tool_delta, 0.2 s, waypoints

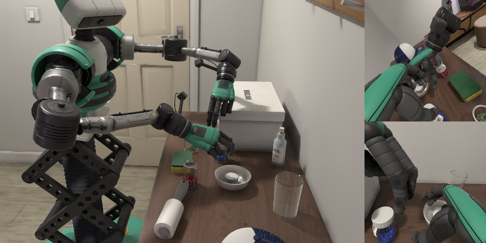R 115 552 992, 44 83 34, 83 -24 -50, 64, tips 15 7 125, 24 86 125, 6 87 125, -10 40 66, -21 39 59. L 97 486 1076, -16 97 -16, 16 19 97, 57, tips 15 -11 125, 23 -82 126, 6 -83 125, -10 -40 66, -21 -39 60. Camera 639, 0 41 91, 100 1 0

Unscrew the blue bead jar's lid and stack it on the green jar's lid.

R515486505493511516499t500500500i500500500m500500500r500500500l500500500 L485497506493497514500t500500500i500500500r500500500l500500500
